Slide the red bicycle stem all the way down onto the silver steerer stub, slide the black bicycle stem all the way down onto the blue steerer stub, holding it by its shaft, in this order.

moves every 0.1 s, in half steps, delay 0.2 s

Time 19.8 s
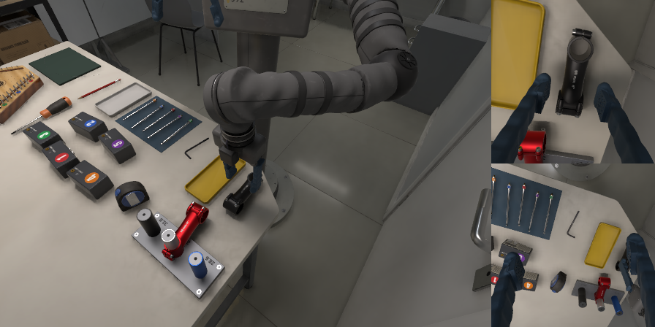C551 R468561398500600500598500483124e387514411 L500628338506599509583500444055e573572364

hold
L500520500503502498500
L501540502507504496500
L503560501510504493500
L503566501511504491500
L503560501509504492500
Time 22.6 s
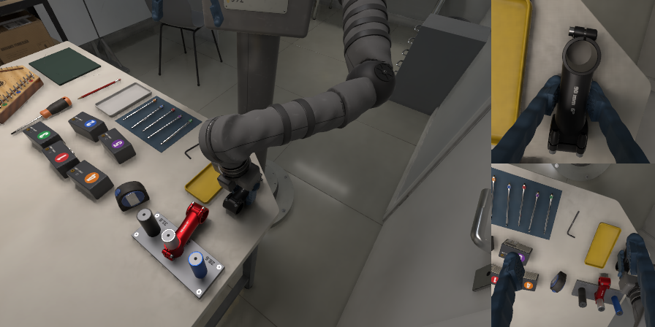C551 R468561398500600500598500483124e387514411 L500645338512598517581500442027e566579367

L495396489502526506500
L492380484501536509500
L490378480501544509500
L486406475500556512500
L484442472500568512500
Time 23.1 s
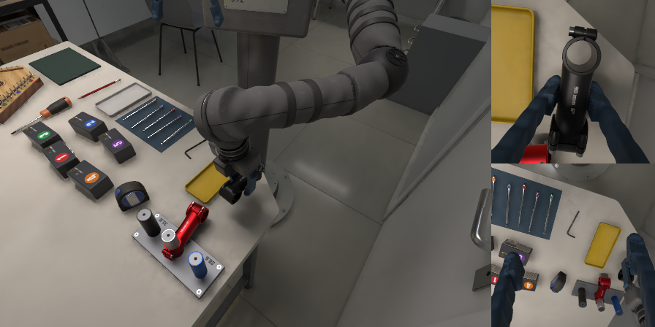C551 R468561398500600500598500483124e387514411 L499626336511598515571503430027e568565362

L484476468500576512500
L484490468499578513500
L483498466497580514500
L483498466496580512500
L483500466495580510500
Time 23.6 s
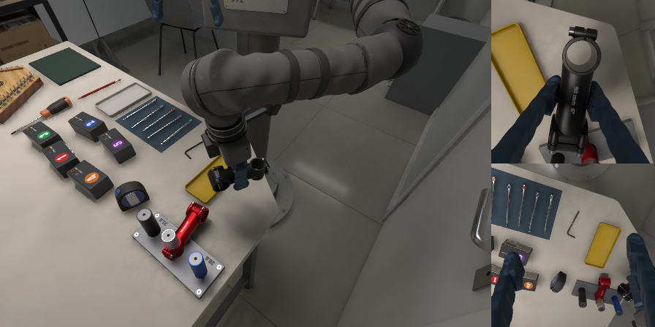C551 R468561398500600500598500483124e387514411 L496617330509599510528507404027e565556360

L481498467495580510500e487490499
L483498466495580508500
L483498466495580508500
L483500466494580506500
L482500469494580506500
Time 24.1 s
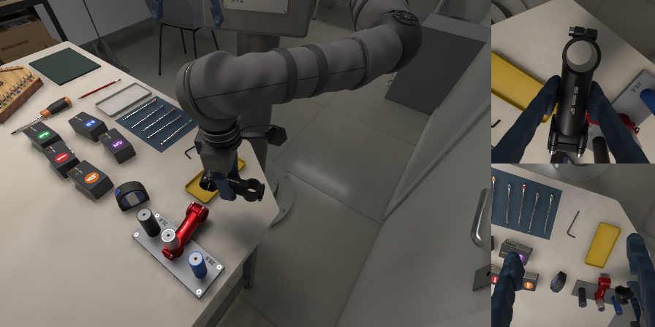C551 R468561398500600500598500483124e387514411 L493616324505600504475505403027e563554360

L483500466492580505500
L483498466492580505500
L483498466492580503500
L484498468491580501500
L481498467490578499500
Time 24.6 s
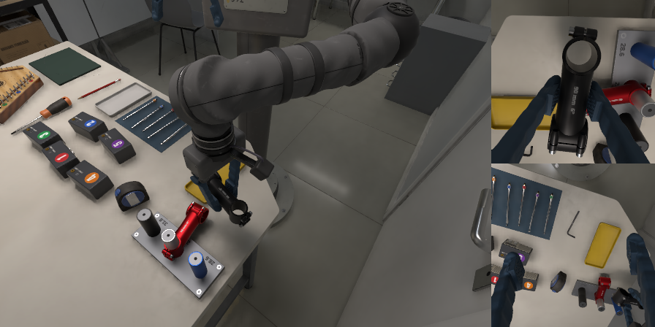C551 R468561398500600500598500483124e387514411 L489617316501600497421499438027e560550360

L484498468490576499500
L486498471490568499500
L487500477493556500500
L493500486494536499500
L495500492497518499500
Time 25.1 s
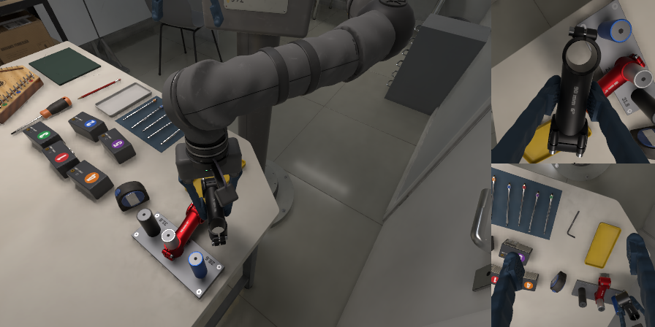C551 R468561398500600500598500483124e387514411 L485616310498600491401497489027e557548360

hold
hold
hold
L497498495502506499500
L495498489502512499500
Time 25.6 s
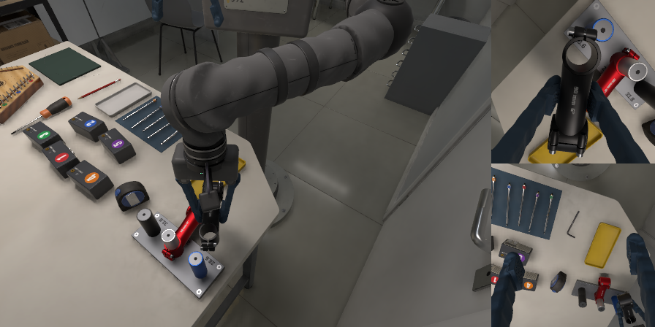C551 R468561398500600500598500483124e387514411 L484617308498599489400498500027e556547360

L489500479503520498500
L487500473503524498500
L484504468505526497500
L484506468504526495500
L487510473502522496500
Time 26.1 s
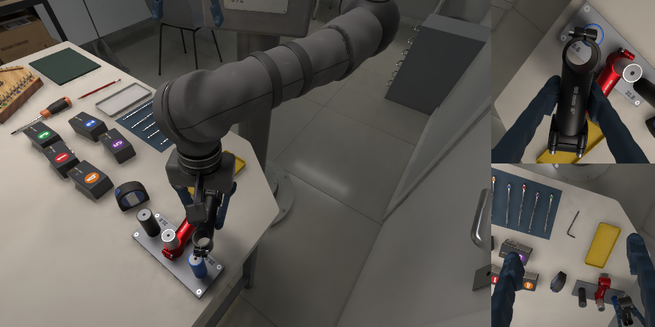C551 R468561398500600500598500483124e387514411 L483617305498600492401499512027e551547361

L490512480501516497500
L495514489500510500500
L497514495
L499512498
L500510500
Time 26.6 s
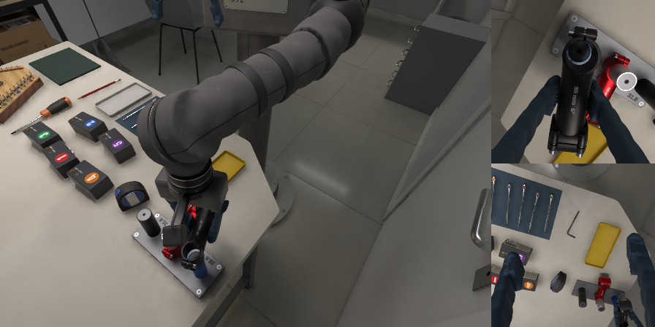C551 R468561398500600500598500483124e387514411 L480619300499600495403500525027e538548365

L501508502
L502506503496500501500
L502508503494500502500
L501510502492500503500
L498508501494500502500
